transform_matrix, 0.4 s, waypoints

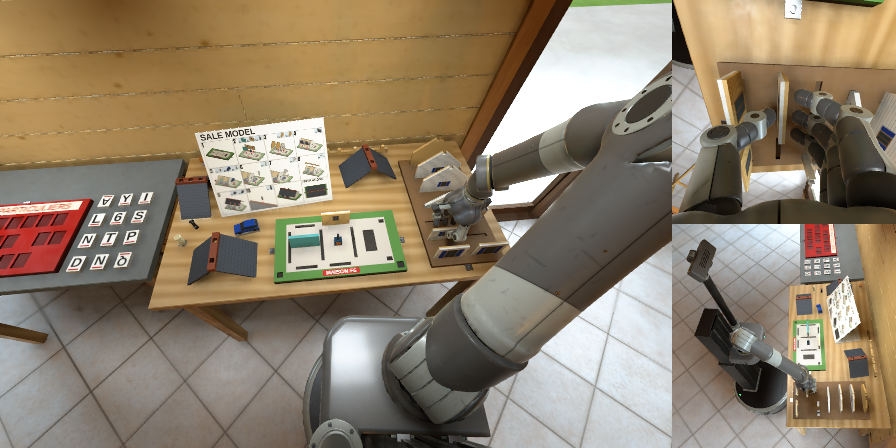R 494 -197 74, 9 2 -100, 99 12 9, 21, tips 0 -23 176, 30 21 178, 0 21 178, -30 21 178. Base. Head 1 57. Camera 11 158 811, 55 1 -83, 2 -100 0
matrix: -0.121 0.988 0.091 0.494 0.993 0.120 0.016 -0.197 0.005 0.092 -0.996 0.074; gripper: 0.021; thumb: 0.000 -0.023 0.176; index: 0.030 0.021 0.178; middle: 0.000 0.021 0.178; ring: -0.030 0.021 0.178
base: 0.000 0.000 0.000
head: 0.023 0.988

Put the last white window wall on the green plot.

matrix: -0.121 0.988 0.093 0.493 0.993 0.120 0.014 -0.197 0.003 0.094 -0.996 0.064; gripper: 0.006; thumb: 0.000 -0.015 0.176; index: 0.030 0.013 0.178; middle: 0.000 0.013 0.178; ring: -0.030 0.013 0.178
